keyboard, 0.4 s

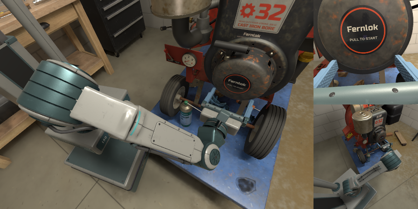R 192 402 312, 57 0 82, 82 0 -57, 110. Base. Camera 775, -12 78 61, 99 15 0

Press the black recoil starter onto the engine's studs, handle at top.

> a2 s2
